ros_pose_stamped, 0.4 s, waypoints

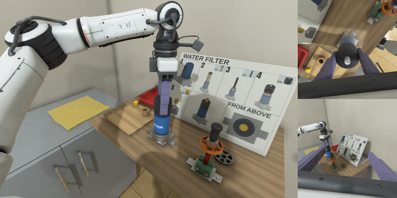R 317 -306 381, 66 74 -14, 71 -68 -20, 128. L 494 243 145, 0 0 -100, -80 -60 0, 59. Base. Head 35 30. Camera 144 53 394, 71 50 -49, 58 -82 0
right_pose: {position: {x: 0.3168, y: -0.3057, z: 0.3809}, orientation: {x: -0.719, y: -0.235, z: -0.566, w: 0.327}}
right_gripper: {position: 0.1280}
left_pose: {position: {x: 0.4944, y: 0.2428, z: 0.1450}, orientation: {x: 0.894, y: -0.448, z: -0.001, w: 0.001}}
left_gripper: {position: 0.0589}
base: {forward: 0.0000, left: 0.0000, turn_left: 0.000}
head: {pan: 0.615, tilt: 0.515}

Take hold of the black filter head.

right_pose: {position: {x: 0.3167, y: -0.3060, z: 0.3807}, orientation: {x: -0.719, y: -0.235, z: -0.566, w: 0.327}}
left_pose: {position: {x: 0.4948, y: 0.2419, z: 0.1450}, orientation: {x: 0.743, y: -0.669, z: 0.002, w: -0.002}}
left_gripper: {position: 0.0538}
